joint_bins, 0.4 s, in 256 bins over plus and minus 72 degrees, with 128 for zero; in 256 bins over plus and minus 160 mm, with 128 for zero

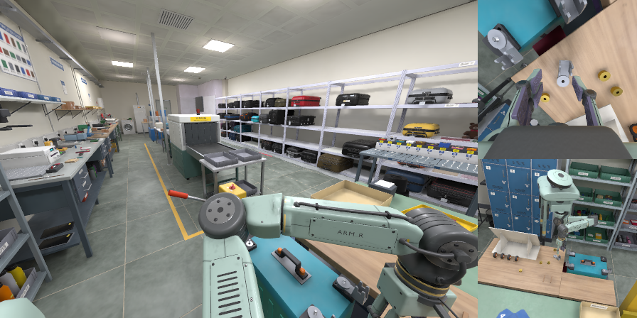R joints -55 110 74 122 -115 -93 -106, 599 -69 92, 0 1 -100, 59 -81 0, 54. Torso joints 618. Base. Head 37 17. Camera 230 56 534, 76 58 -29, 61 -80 0

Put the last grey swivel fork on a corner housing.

135 126 128 132 129 129 122 115 128 128 128 128 128 128
